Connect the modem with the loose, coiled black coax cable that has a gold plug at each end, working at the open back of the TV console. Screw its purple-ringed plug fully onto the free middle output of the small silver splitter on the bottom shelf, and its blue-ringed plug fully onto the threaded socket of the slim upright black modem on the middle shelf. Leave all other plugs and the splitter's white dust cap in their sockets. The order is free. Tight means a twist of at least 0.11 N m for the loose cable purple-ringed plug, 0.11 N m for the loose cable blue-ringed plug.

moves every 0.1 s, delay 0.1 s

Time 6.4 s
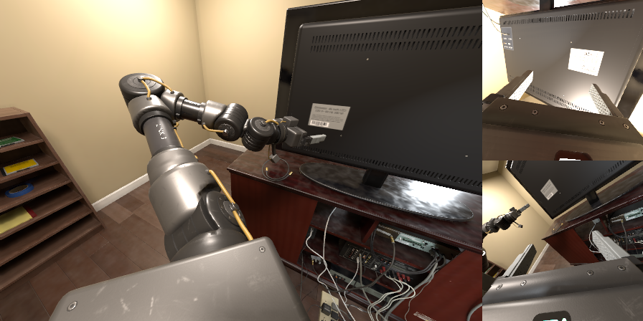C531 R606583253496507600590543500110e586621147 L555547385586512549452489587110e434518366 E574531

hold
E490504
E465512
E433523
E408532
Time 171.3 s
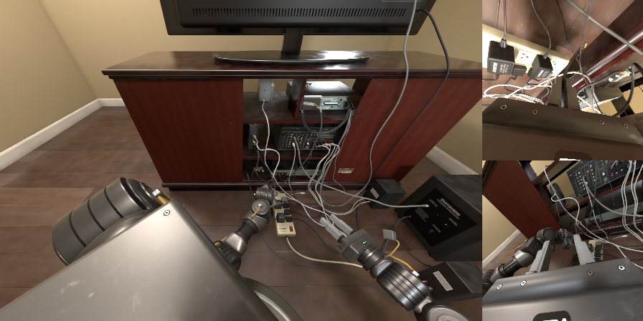C542 R574634322455514588587527540037e595641201 L543690384530578554459459581006e486647289 E545541

R481537528500503494495 L509476481492509500500
R484531524500503495500 L507478483493508500500
R488523519500502496500 L505483488494506499500
R493512511 L503490493
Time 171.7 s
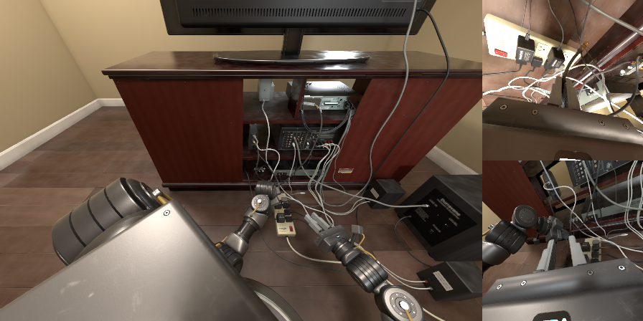C542 R567648332459517590590521538026e587643208 L546681377536583543468468589006e487647288 E545541

R497504505
L500499499500501500500
hold
hold
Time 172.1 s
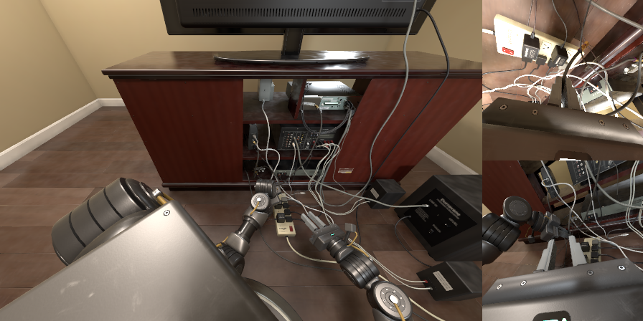C542 R566650334460517590591519537026e585643210 L547680376537584540470470591006e489647288 E545541

hold
R496506506500501499500 L502494497499501500500
R491512512500501498500 L503488493497503500500
R486518520500501497500 L504480489495506500500
R483521524501501496500e482499521 L504476486494507500500
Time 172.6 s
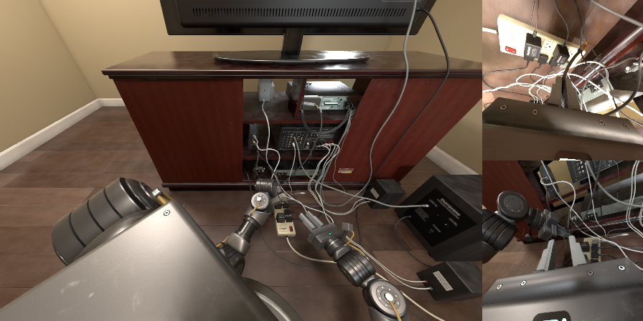C542 R564652336460518590591518536026e584643212 L547678375538584538471472592006e489646288 E545541

R481522527501502495500e482497524 L504473485493508500500
R480521528500502495500e489494524 L504472484493508500500
R480519528500502495500e496490526 L503470485493507500500
R479518528500502496500e498488527 L503470485494507500500
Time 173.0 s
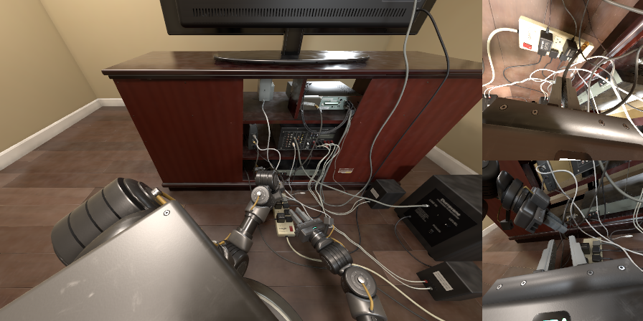C542 R557660346463519591593513535026e578642221 L549668369542587527481480596006e493645289 E545541

R482514524500502496500e497488525 L502474488495506500500
R487509518e498490519 L502480491496505500500
R493505509500501498500e499494511 L501489495497503500500
Re500498504
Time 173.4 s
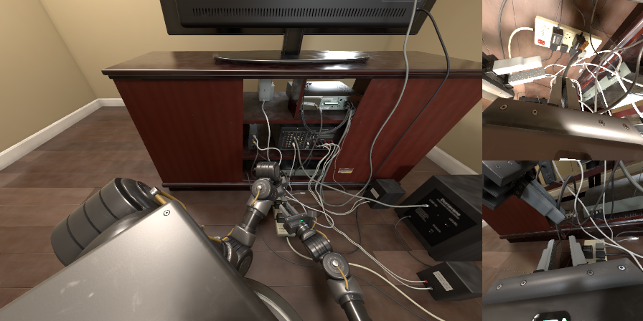C542 R550666356466521592594508533026e577637230 L550658364543589517488487598006e496643293 E545541

L500499500
hold
hold
hold
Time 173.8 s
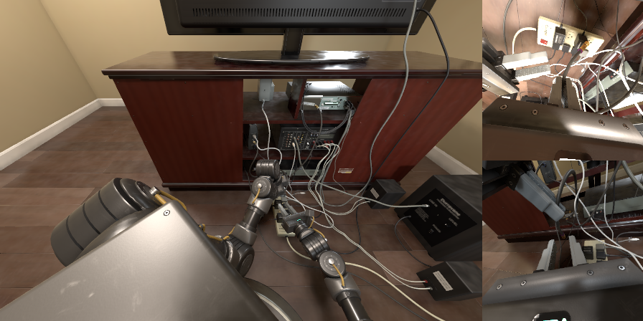C542 R549667356467521592594507533026e577637231 L550657364544589515490488599006e496643293 E545541

hold
R496501508
R493501516501499501496e498489520
R489501522e497483528
R491502522501499501493e495481530
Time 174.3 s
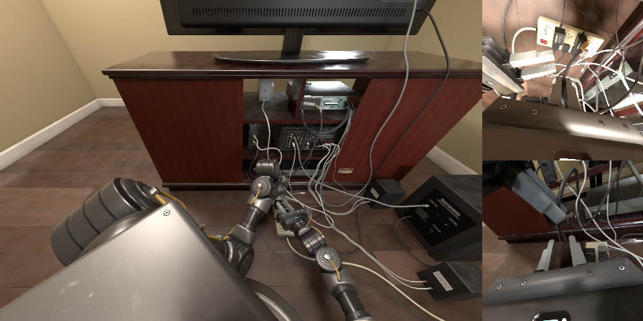C542 R548667360466520592594508533026e576635235 L550657364544589515489488599006e496643293 E545541

R490501521e491481528
R492501518e491483525
R495501511e496487516
Re502492508
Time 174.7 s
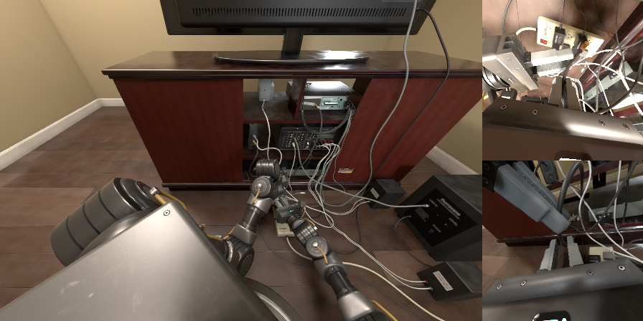C542 R544668367465519592594508534019e573627246 L550657364543589515489488599006e496643293 E545541

hold
R501500500500500500497e507495503
R499500501e505494505
R499500503
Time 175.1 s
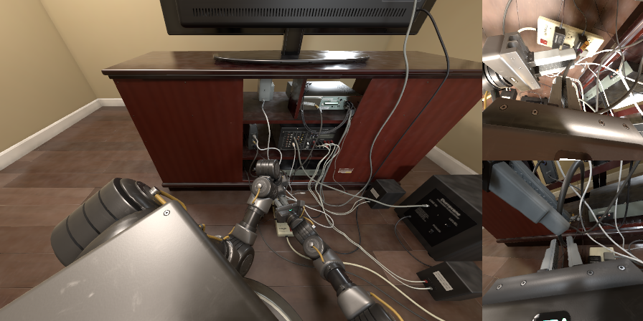C542 R544668368465519592594508534016e574625248 L550657364544589515489488599006e496643293 E545541

R498500504
hold
hold
R500500500500500500484
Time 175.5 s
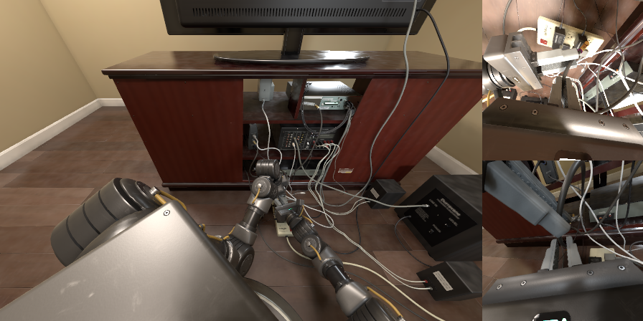C542 R543668369465519592594508534016e574623250 L550657364544589515489488599006e496643293 E545541

hold
hold
hold
hold
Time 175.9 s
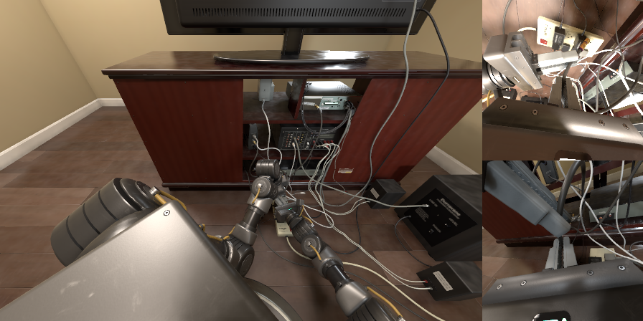C542 R543668369465519592594508534006e573623250 L550657364544589515489488599006e496643293 E545541

hold
hold
hold
L500500500500500500514
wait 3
L499498499
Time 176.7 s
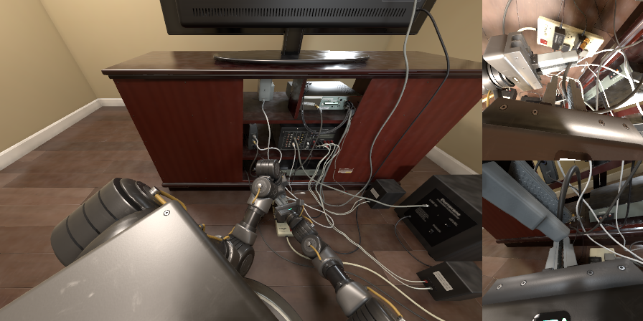C542 R543668369465519592594508534006e574623250 L550657364544589515489488599020e496643293 E545541

L495492499
L489486499501501501500
L482484502504507504500
L476489506506513507500e493501510
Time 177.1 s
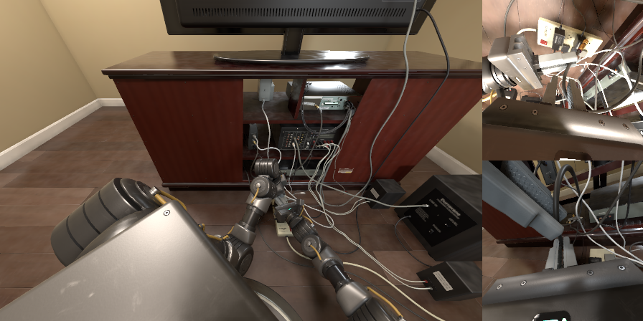C542 R543668370465519592594508534006e574623250 L548654364543589515490488599020e495643294 E545541

L475501511508516509500
L478513514508517509500
L483523514508517510500
L488527513508517510500
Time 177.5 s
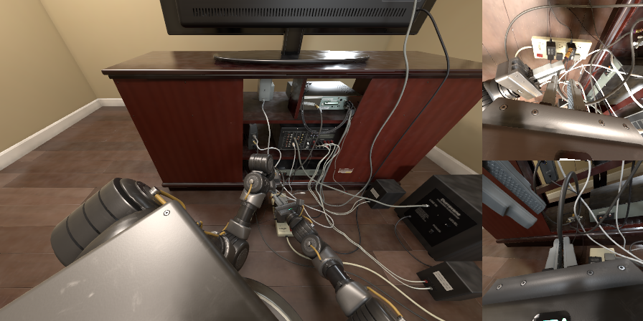C542 R543668370465519592594508534006e574623250 L539654367537592516511478597020e492644297 E545541

L494530512509517510500
L499530510509517510500
L502530508509516510500
L504529507508515509500
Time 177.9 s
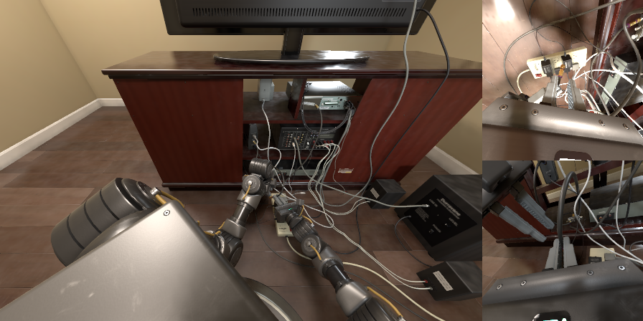C542 R543668369465519592594508534006e574623250 L536665372528594519536471589020e487645299 E545541

L505524505505510505500
L505517503
L503508501
hold
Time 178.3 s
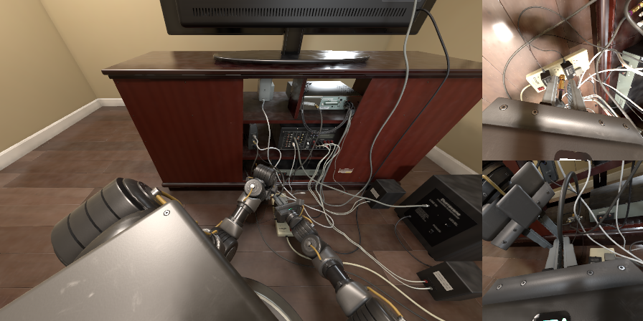C542 R543668369465519592594508534006e574623250 L538675374523595523551468580020e483646300 E545541

hold
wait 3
L501500500
hold
hold
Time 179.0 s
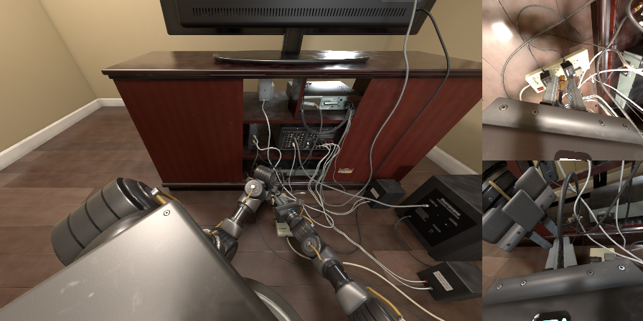C542 R543668369465519592594508534006e574623250 L538675374523595523550468580020e483646300 E545541

L500500500502495497500e493502499
L500501500504489493500
L500503500506485491500
L501503500506486491500
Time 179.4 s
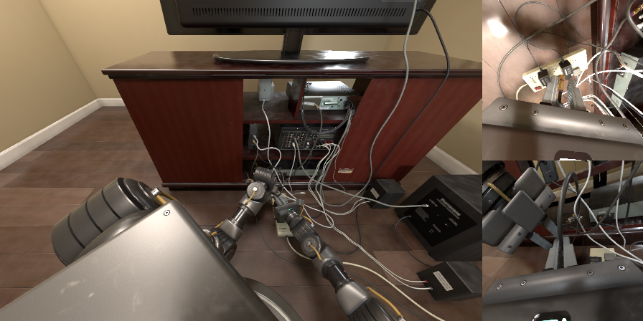C542 R543668369465519592594508534006e574623250 L538675374525593526544465583020e482646299 E545541

L500502500504491494500e497503490
L500501500
L500500500501498499500e505498499
L500501500502496498500e505499495
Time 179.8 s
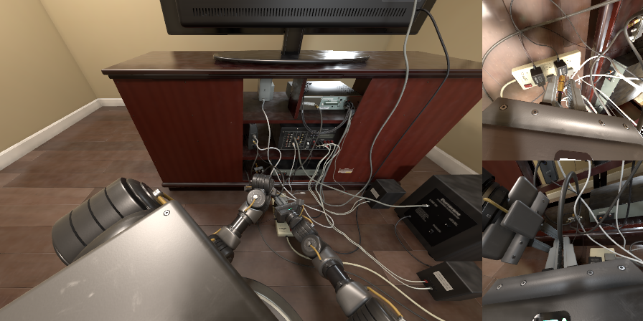C542 R543668369465519592594508534006e574623250 L538676374529589535529457585020e480648294 E545541

L501502500503492496497
L501504501502493496500
L501505502e509499491
L502505502
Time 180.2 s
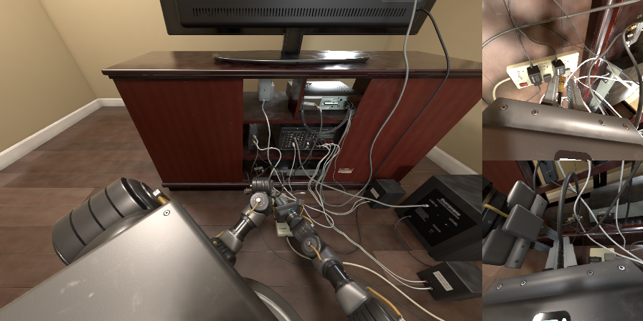C542 R543668369465519592594508534006e574623250 L538677374530587540521453586017e482648292 E545541

L502504502
hold
hold
hold
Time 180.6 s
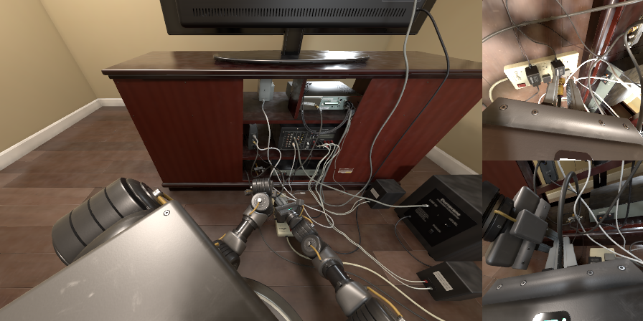C542 R543668369465519592594508534006e573623250 L539679375530587540520453586017e485647290 E545541

L500500500500500500483
hold
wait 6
L500500500501500500510
L500500500501500500507
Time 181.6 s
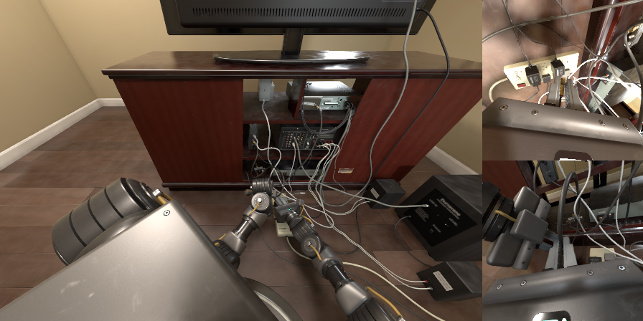C542 R543668369465519592594508534006e573623250 L539679375530587540520453586011e485647290 E545541

hold
hold
L499500500499503502500
L499500500496508505500
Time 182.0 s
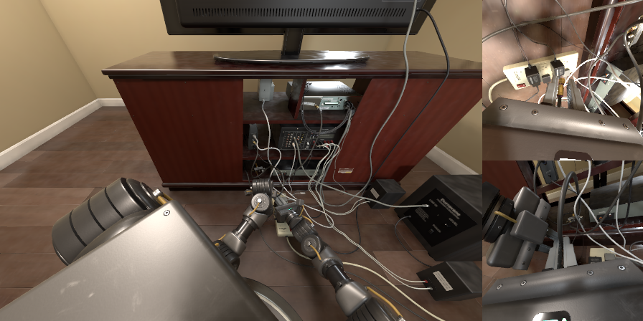C542 R543668369465519592594508534006e573623250 L539679375530586541520453586018e485647290 E545541

L499499500494512508500
L500499500494515510500
L500499500494516510500
L500500500493516511500
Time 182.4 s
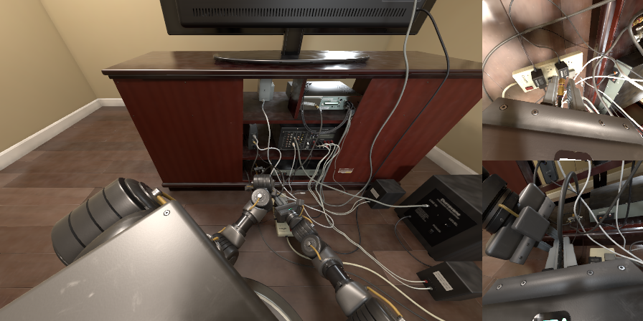C542 R543668369465519592594508534006e573623250 L539679375528590533533459585018e484646297 E545541

L500499500493516511500
L500500500493515510500
L499500500494512508500
L500499500497507504500
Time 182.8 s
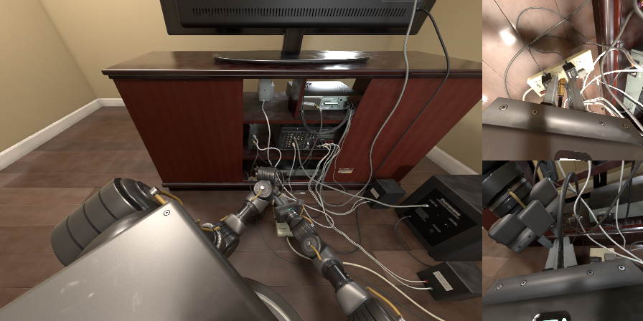C542 R543668369465519592594508534006e573623250 L539679375519597518558474578018e484644306 E545541

hold
hold
L500500500500500500500
L500500500500500500482
hold
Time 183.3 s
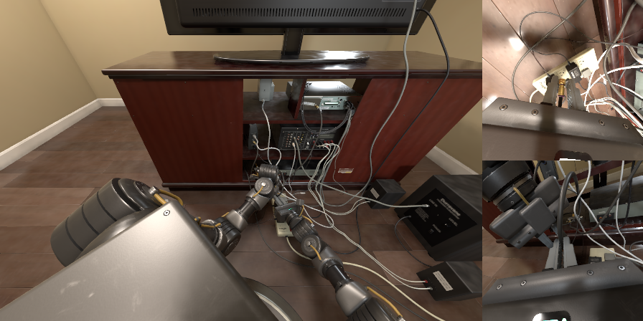C542 R543668369465519592594508534006e573623250 L539679375516598514563479574018e485643308 E545541

hold
hold
L500500500
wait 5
R500499500500500500510
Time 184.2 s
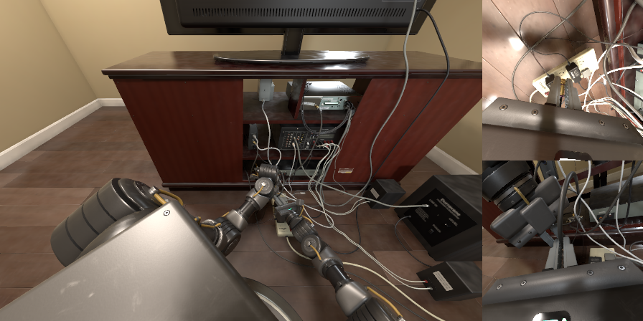C542 R543668369465519592594508534006e573623250 L539679375516598514563479574010e485642308 E545541

R500499500500500500508
hold
hold
R501500497
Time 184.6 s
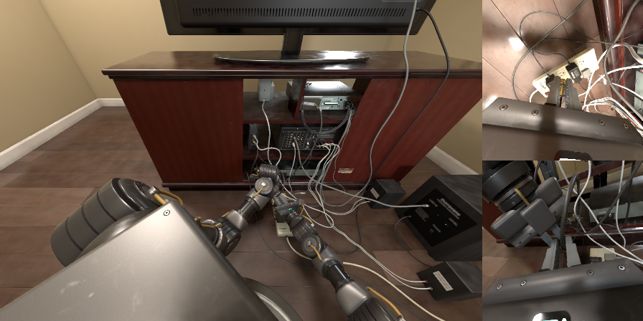C542 R543668370465519592594508534014e574623250 L539679375516598514563479574010e485642308 E545541

R503499491
R507497483
R509495475
R511493470
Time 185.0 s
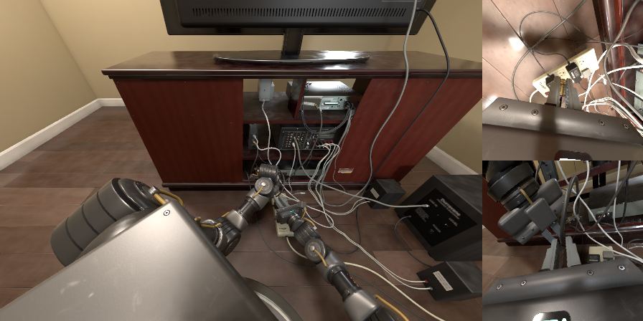C542 R545667365465519592594508534014e578625246 L539679375516598514563479574010e485642308 E545541

R511493470
R509494476
hold
hold
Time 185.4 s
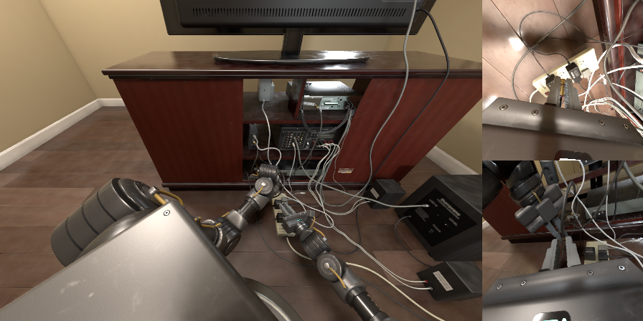C542 R549665355465519592594508534014e590629235 L539679375516598514563479574010e485642308 E545541

R500500500
hold
R501500499500500500503
R506497495 L499499504502502502500
R514493490500500500509 L497499509505505505500
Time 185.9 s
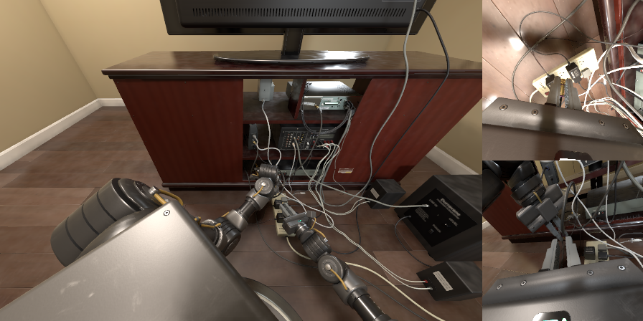C542 R549665354465519592594508534015e590630234 L539679375516598514563479574010e485642308 E545541

R523486485500499499500 L495498515509507508500
R527480484500498499508 L494497519511508509500
R531475487500498498500 L493496521513509510500
R531472491500497498508 L494496522513510511500
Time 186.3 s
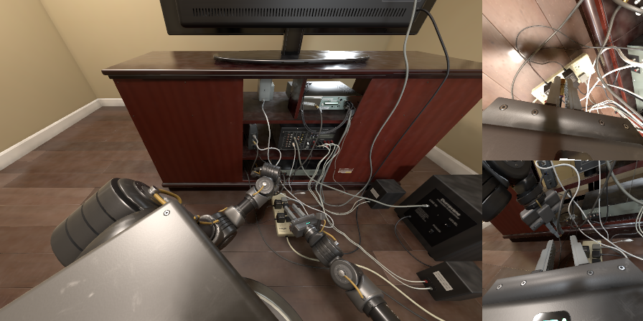C542 R557660350464520591593508535032e599628228 L537678380509597523571478567010e481641313 E545541

R531471493500496497500 L494496522512510511500
R531471494500496497508 L494495522512510510500
R531471494500496497500 L494495521513509510500
R530471494499496497508 L494495521514509510500
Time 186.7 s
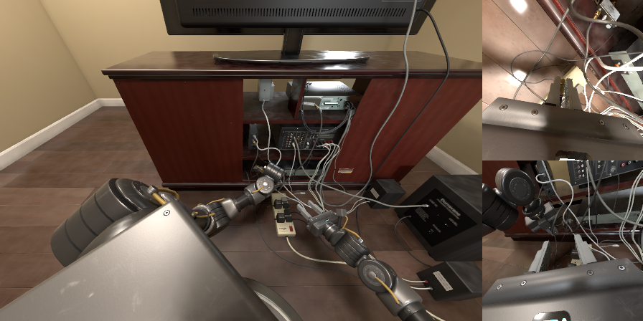C542 R569649346461521590592504539048e612620225 L535677389498592538582480553010e475638322 E545541

R530470494499496497500 L494494521514508510500
R529471494499496498504 L494494521514507510500
R525476495500497498500 L495494521515507510500
R520482496500498498500 L495493521515507510500
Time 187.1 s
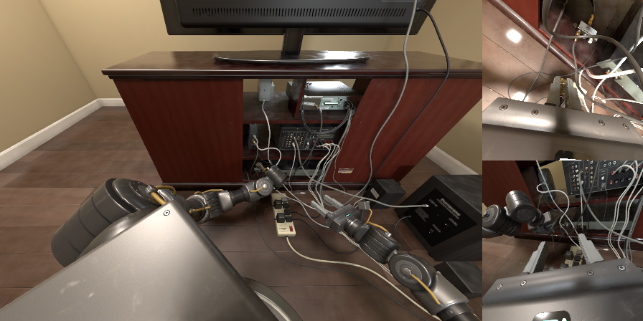C542 R580638344457523587590501544060e622610222 L532675397491583555590483540010e469633332 E545541

R510490498 L494493520514507510500
R505495499 L495493520514507510500
L496494516512506508500
L497495513509504506500
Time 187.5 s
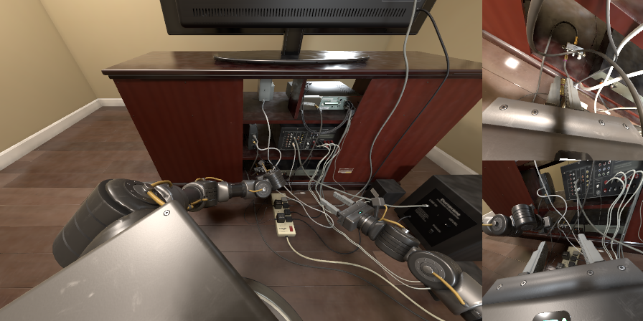C542 R586633343456524587589500545060e626606221 L530672405486569571595489529010e466625341 E545541

L498496507505502503500
hold
hold
hold
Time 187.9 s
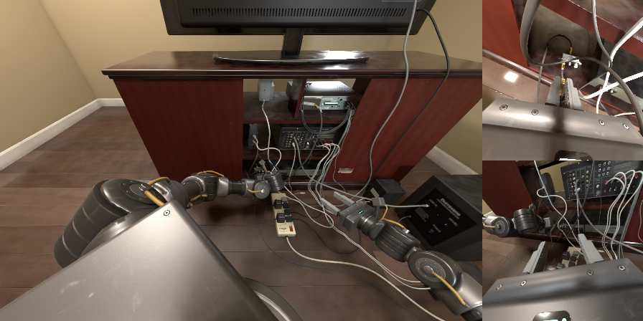C542 R586633343456524587589500545060e626606221 L529671408485562577597493524010e465621345 E545541

hold
R500501500
R500503500e500502501 Le499501503
R500506500e501505501 Le498503504
R500509500e501509501 Le497505505
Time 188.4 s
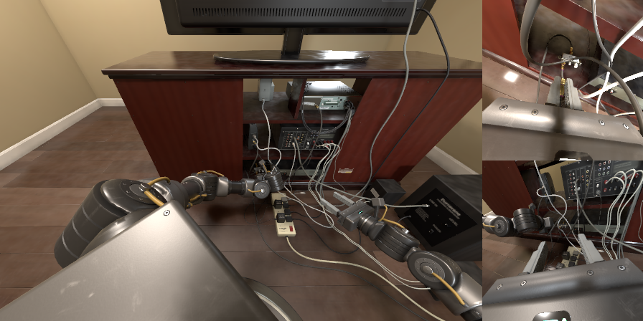C542 R586634343456524587589500545060e626606221 L529671408485562577597492524010e465621345 E545541

R500512500e500512500 L500499500e498508505
R500514500e500515500 Le498509505
R500517500e500517500 Le498511506
R500519500e500519500 Le497512507
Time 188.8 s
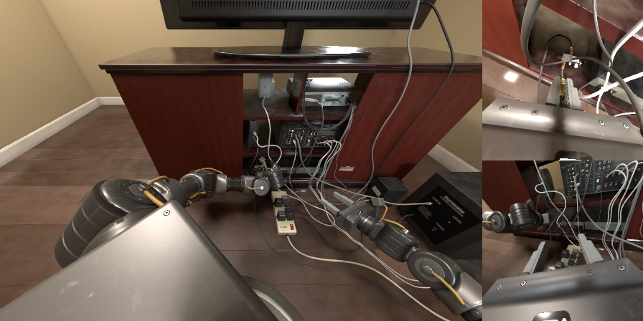C541 R585630350457524587589500545060e624602227 L529662415486562577597492524010e463615354 E545541

R500521500e500521500 Le497513508
R500522500e500522500 Le497514508
R499523500e500523500 Le498514507
R500523500e500523500 L500499500e499513507
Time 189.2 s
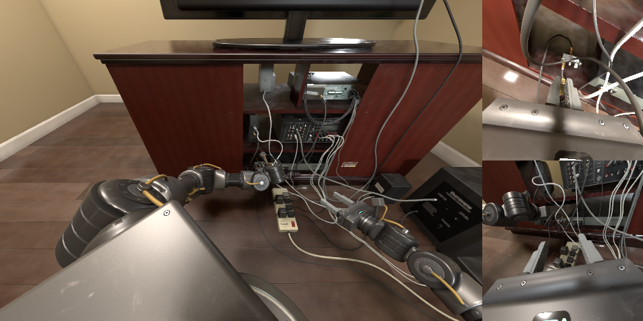C541 R585633344457524587590500544060e623604221 L529657409487562577597492523010e462615351 E545541

R500524500e499523500 Le499513507
R500524500e499523500 Le499513507
R500524500e499523500 Le499514506
R500523500e500523500 Le499514506
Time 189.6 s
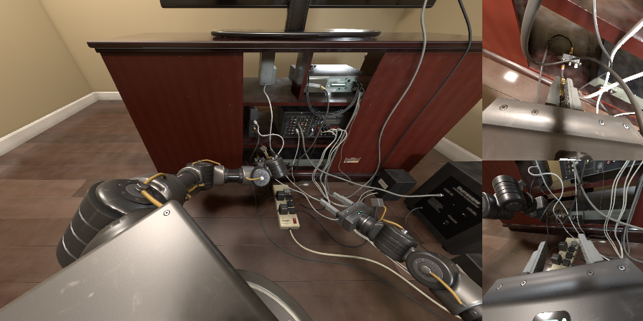C541 R585632348457524587589500545060e624603226 L529646413486562577597492524010e462610357 E545541

R500522499e500522500 Le499515506
R500520499e501521500 Le499515506
R500518500e501520500 Le500515505
R500517500e501519501 Le500514505
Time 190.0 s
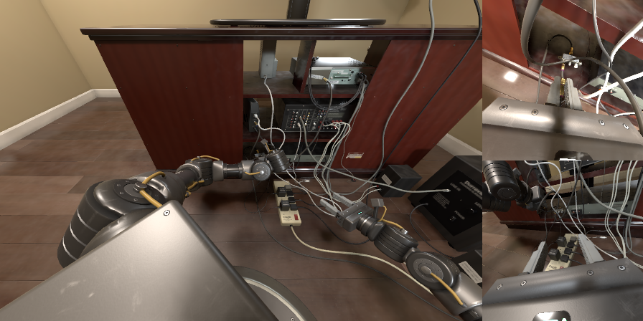C541 R584632346458524587590500543060e621603223 L528637412487562578597492522010e460607359 E545541

R500514500e501516500 L500500500e500511504
R500511500e501512500 Le500508503
R500508500e500509501 L500501500
R500506500e500506500
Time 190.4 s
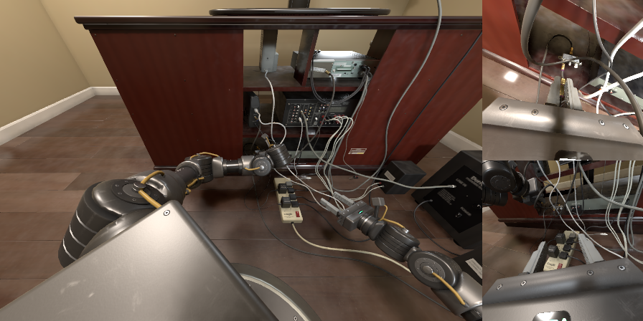C541 R587630343458524587590500543060e624603220 L531631409487562578597492522010e463605357 E545541

Re500503500
hold
hold
L503504504501499500500
L506507508501499499500
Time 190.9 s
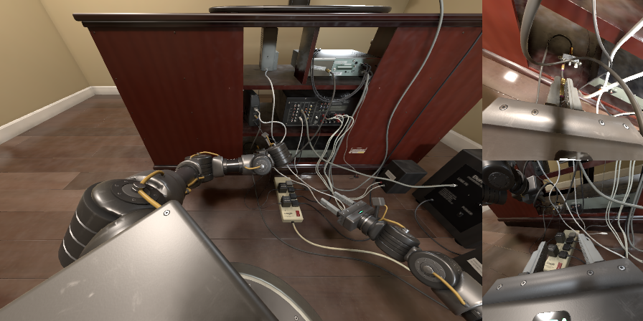C541 R579631344457524587590500544060e617603222 L523630410486562577597492523010e455606358 E545541

L509511512501498498500
L510513515
L509514519501498498500
L507513521501499497500
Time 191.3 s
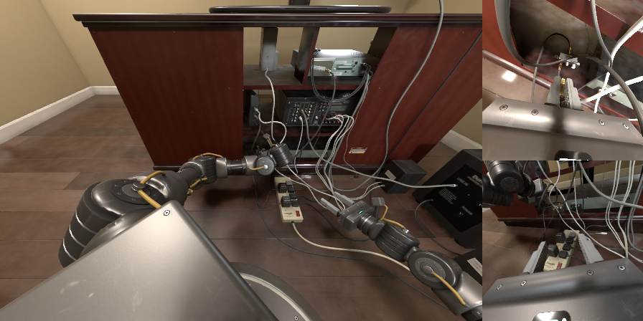C541 R579631344457524587590500544060e617603222 L526634414485561578596491525010e459607357 E545541

L504511522501499497500
L502510522500500497500
L500507519
L499505514
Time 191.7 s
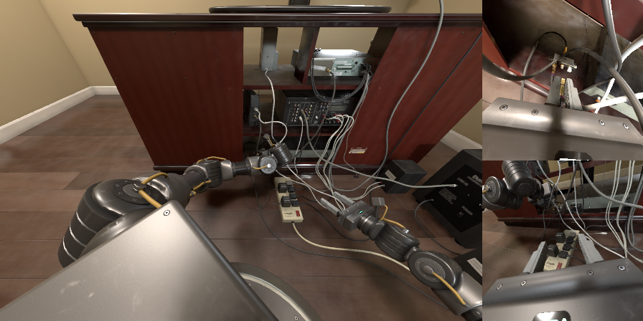C541 R579631344457524587590500544060e617603222 L528639422487561578596487526010e463610354 E545541

L500503507501500499500
L500501503
hold
hold
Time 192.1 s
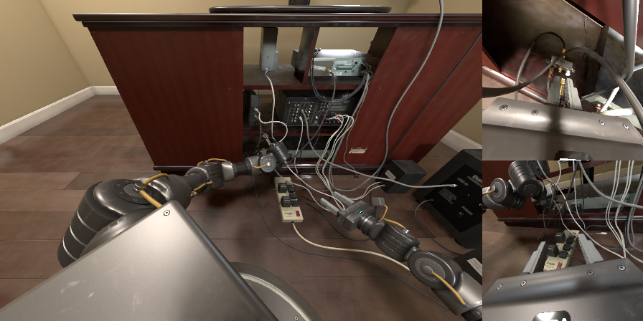C541 R579631344457524587590500544060e617603222 L528640426488561578595485526010e464611353 E545541

hold
L500503502
L499506505
L499510507
L498512508
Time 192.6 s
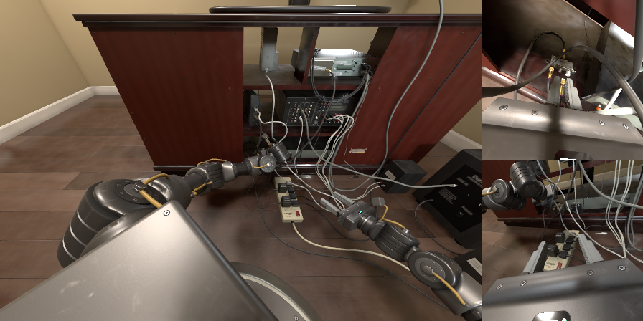C541 R579631344457524587590500544060e617604222 L527641427488561578595485526010e464611353 E545541

L498514508
L498515508
L498514509
L498513509
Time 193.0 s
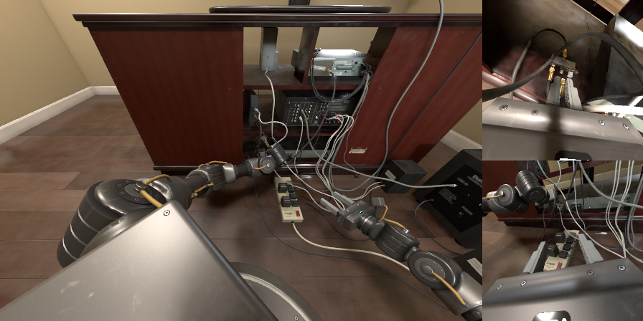C541 R579631344457524587590500544060e617603222 L527646430488561578595485526010e466613352 E545541

L498511507
L498508505
L499505503
hold
